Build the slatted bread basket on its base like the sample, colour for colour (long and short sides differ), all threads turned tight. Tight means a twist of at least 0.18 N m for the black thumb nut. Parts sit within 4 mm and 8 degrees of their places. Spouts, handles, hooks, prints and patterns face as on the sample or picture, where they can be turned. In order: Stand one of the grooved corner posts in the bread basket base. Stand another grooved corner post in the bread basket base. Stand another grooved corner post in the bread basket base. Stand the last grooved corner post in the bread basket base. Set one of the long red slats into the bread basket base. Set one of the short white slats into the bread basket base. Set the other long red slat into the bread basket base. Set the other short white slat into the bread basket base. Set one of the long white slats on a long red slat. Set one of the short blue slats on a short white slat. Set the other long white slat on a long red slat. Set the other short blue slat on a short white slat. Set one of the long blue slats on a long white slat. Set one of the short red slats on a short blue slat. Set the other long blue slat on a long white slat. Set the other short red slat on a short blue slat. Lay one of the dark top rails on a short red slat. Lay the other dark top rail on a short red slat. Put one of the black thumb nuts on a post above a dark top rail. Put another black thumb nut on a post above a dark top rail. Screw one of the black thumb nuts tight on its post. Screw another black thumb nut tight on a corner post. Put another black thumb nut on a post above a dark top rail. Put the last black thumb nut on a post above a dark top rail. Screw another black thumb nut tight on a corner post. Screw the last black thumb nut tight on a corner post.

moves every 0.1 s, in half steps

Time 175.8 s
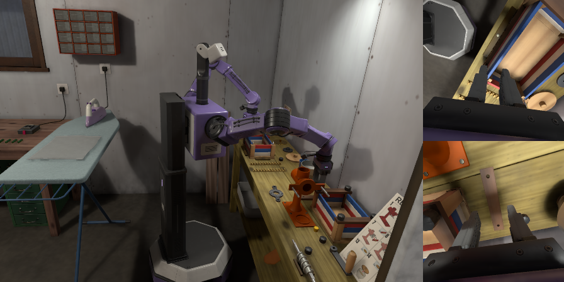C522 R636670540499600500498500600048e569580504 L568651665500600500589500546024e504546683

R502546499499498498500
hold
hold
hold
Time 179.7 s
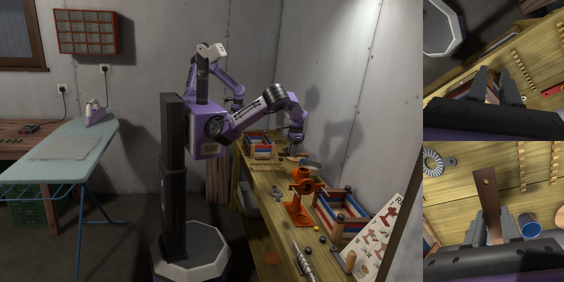C522 R614652591500600499494501600027e569562527 L551651717500600500563500578024e485548701

R436500642503498500500e511480603
R435500643503498500500e508486606
R436500642e505490608
R438500644502498499500e501498611
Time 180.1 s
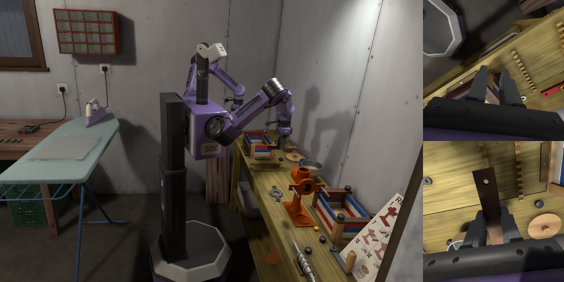C522 R604652613500600500493500600027e571559544 L551651717500600500563500578024e485548701

R438500644502496499500
R436500645
R436500642
R440498637e486518608
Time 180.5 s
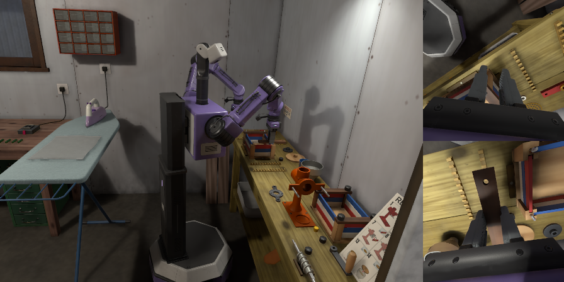C522 R594652635500600499492501600027e570559562 L551651717500600500563500578024e485548701

R445500627501498502500
R457502601
R469506573503498500500
R482506541
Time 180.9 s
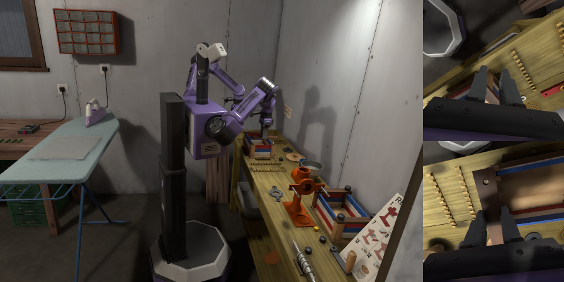C522 R587653651500600499491501600027e567563576 L551651717500600500563500578024e485548701

R491504521
hold
hold
hold
R503512500
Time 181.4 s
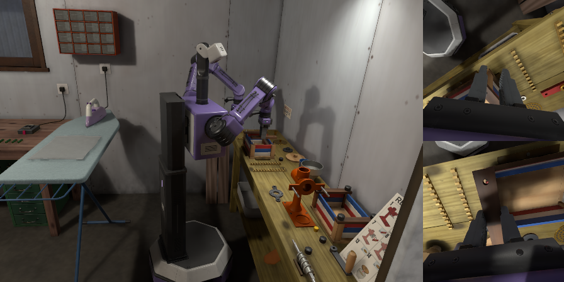C522 R586654652500600500491500600027e567563578 L551651717500600500563500578024e485548701

R503524500
R503532500
R501530502
R500526500
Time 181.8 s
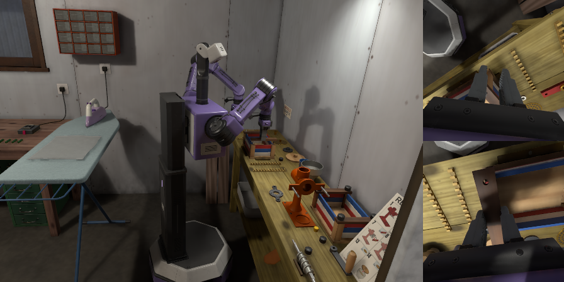C522 R587658653500600500491500600027e568565580 L551651717500600500563500578024e485548701

R500522500
hold
R500508500
R500504500
